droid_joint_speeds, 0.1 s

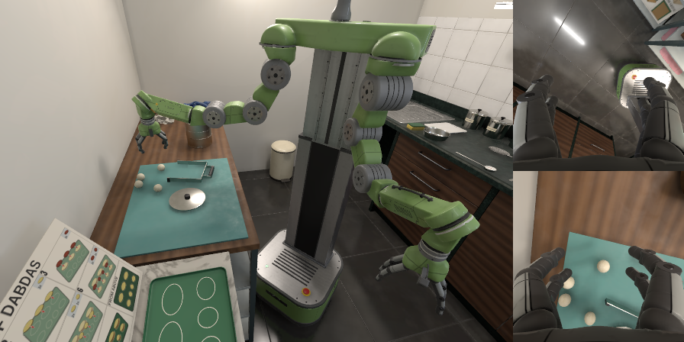R joints 57 26 42 36 127 118 -74, 353 -714 131, -12 -24 -96, -91 42 1, 93, tips 19 -57 147, 18 52 147, -18 52 147, -18 -52 147. L joints 44 -20 58 76 61 -149 107, 344 453 83, 0 0 -100, 0 -100 0, 126, tips 18 74 147, 18 -74 147, -18 -74 147, -18 74 147. Torso joints 711. Base. Camera 926 346 708, -68 -50 -54, -61 79 3

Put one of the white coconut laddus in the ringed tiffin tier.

[-0.41, 0.33, -0.45, -0.13, 0.17, -0.55, 0.14, 0.32, 0.000, 0.010, 0.006, 0.000, -0.056, 0.000, 0.000, -0.060, 0.000, 0.000, 0.060, 0.000, 0.00, 0.00, 0.00, 0.00, 0.00, 0.00, 0.00, 0.00, 0.000, 0.000, 0.000, 0.000, 0.000, 0.000, 0.000, 0.000, 0.000, 0.000, 0.000, 0.000, 0.000, 0.000, 0.000, 0.00]
